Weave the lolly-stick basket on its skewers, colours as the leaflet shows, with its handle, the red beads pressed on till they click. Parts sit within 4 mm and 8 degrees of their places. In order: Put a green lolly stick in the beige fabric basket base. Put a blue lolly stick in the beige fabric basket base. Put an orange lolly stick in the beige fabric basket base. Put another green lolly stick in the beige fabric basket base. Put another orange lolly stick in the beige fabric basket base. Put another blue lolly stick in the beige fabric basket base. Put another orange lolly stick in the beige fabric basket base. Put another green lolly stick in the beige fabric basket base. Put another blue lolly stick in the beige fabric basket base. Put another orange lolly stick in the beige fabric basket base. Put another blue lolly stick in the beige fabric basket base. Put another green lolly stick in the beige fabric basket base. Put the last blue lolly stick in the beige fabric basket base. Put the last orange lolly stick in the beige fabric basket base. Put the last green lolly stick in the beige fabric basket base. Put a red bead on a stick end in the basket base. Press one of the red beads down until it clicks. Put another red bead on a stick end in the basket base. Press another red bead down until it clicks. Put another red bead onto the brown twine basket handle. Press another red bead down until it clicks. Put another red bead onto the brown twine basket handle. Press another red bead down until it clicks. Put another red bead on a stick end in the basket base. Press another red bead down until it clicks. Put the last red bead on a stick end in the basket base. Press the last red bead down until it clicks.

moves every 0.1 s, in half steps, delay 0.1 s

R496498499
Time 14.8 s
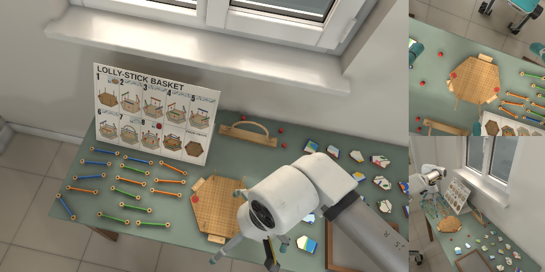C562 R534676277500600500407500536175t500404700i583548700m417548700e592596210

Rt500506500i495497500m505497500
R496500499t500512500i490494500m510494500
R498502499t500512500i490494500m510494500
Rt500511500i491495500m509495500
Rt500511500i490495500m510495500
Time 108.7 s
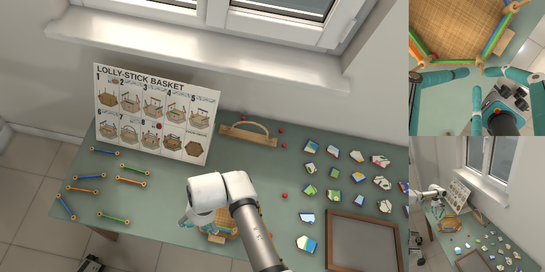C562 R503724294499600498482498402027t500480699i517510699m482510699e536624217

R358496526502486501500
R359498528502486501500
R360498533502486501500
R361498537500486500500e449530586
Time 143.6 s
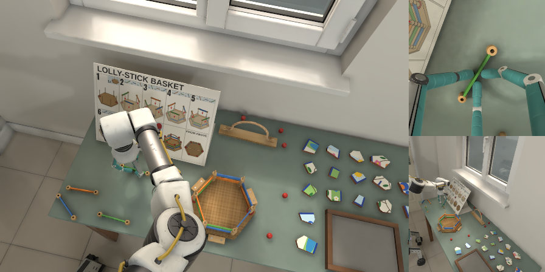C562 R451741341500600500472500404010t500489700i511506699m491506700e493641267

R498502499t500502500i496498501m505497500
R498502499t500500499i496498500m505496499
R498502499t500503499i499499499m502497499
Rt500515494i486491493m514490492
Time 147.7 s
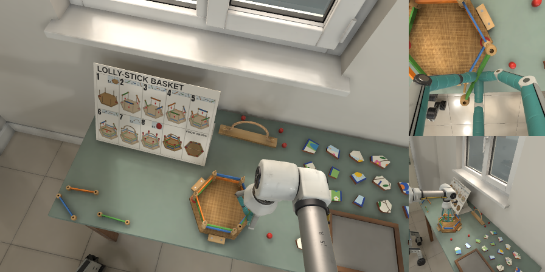C562 R545712297501600498572498430000t500494698i505504698m498505699e540614212

R496510499
R496510499
R496512499
R496512499
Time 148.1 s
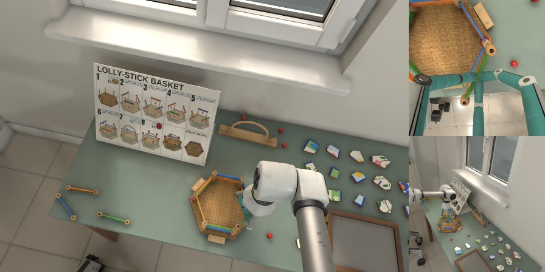C562 R545714297501600498569498428000t500494698i505504698m498505699e540615212

R496512499
R498512499
R498510499
hold
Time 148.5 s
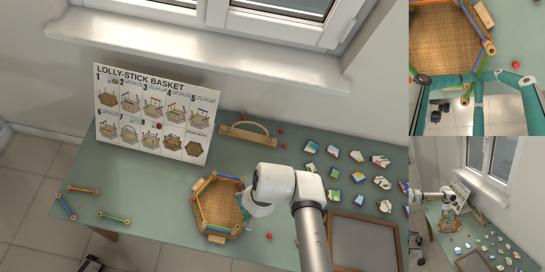C562 R545716297501600498569498428000t500494698i505504698m498505699e540616213

hold
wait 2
R496506499
R496518499
R496532499
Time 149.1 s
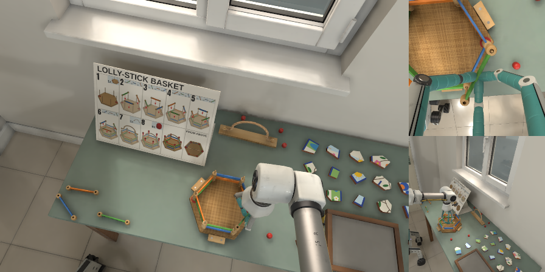C562 R545717297501600498569498428000t500494698i505504698m498505699e539617213

R496538499
R496536499
R496528499
hold
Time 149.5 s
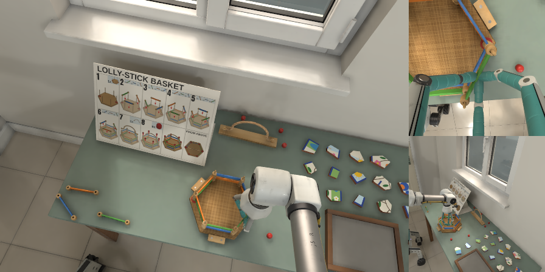C562 R545723297501600498569498428000t500494698i505504698m498505699e538619214

R498506499
hold
hold
hold
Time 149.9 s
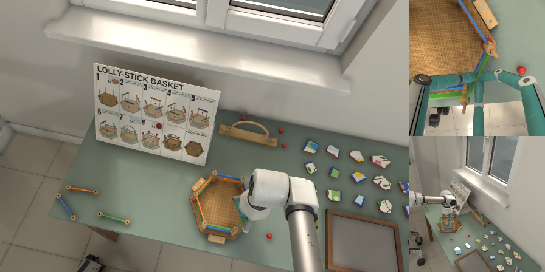C562 R545725297501600498570498428000t500494698i505504698m498505699e538620215

hold
Rt500516494i481488491m519487490
R496498499t500499500i500500501m500500501
Ri501500500m499500500
R496496499t500499499i501500499m499500499
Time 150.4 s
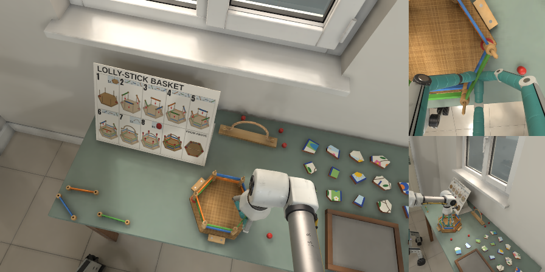C562 R545725297501600498569498428004t500492698i507506699m496507700e538620215

Rt500499499i501500499m499500499
R496490499t500498500i501500500m498500500
R494474500t500491501i508503500m488504500
R487456500t500490501i511505500m485505500
R463442502500496500500t500493501i508504501m486504500
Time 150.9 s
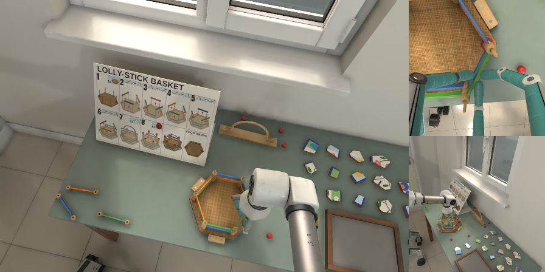C562 R544723297501600498569498428022t500483699i515509699m486510699e539619214

R434438503500492500500i503501501m496500501e508474494
R401444506500480500500m501499500
R379452507500472500500t500499500
R366464509499462502500m502499500
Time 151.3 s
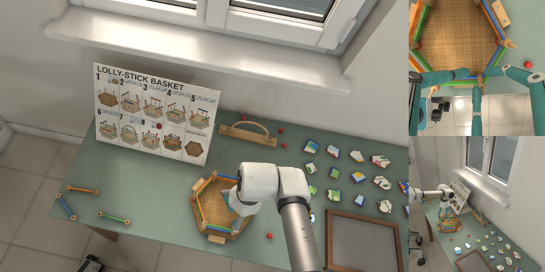C562 R531714298502600499575498434028t500481699i518510700m482511699e540615214

R360474507499458502500
R358482509497454501500
R358486509497454501500
R357488510500454500500
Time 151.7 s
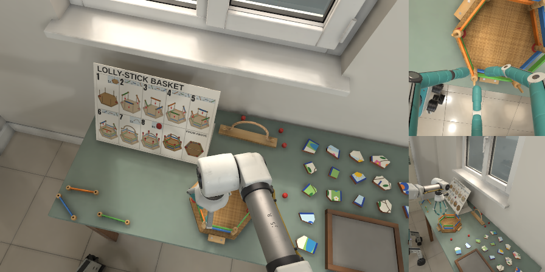C562 R509710300502600499589498455028t500480699i518510700m483510700e538616220

R358492509499454502500
R358494509499454502500
R358496509499454502500
R357498510500454500500
